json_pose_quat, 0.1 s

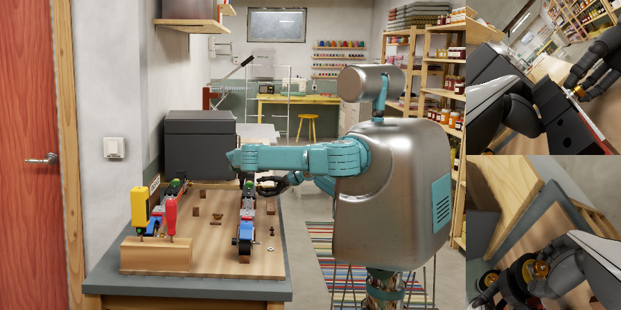R 601 -124 951, 81 58 1, 30 -40 -87, 36, tips 15 21 124, 24 72 126, 6 71 124. L 660 -82 950, 20 -28 -94, -54 77 -34, 4, tips 16 -35 124, 15 -63 125, 6 -45 63. Base. Camera -526 1469 1495, 61 -76 -21, -78 -63 1
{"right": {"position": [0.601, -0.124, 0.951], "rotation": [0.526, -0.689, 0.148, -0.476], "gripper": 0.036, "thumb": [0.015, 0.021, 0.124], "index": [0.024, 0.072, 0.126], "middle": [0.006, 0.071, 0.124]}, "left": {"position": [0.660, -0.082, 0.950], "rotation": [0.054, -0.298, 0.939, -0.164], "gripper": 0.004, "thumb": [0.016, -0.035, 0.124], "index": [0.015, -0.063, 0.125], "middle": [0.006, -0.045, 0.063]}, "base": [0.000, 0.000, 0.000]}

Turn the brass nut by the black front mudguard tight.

{"right": {"position": [0.601, -0.131, 0.942], "rotation": [0.486, -0.699, 0.100, -0.515], "gripper": 0.043, "index": [0.024, 0.073, 0.125], "middle": [0.007, 0.086, 0.125]}, "left": {"position": [0.660, -0.083, 0.952], "gripper": 0.000, "thumb": [0.020, -0.064, 0.110], "index": [0.022, -0.028, 0.106]}}
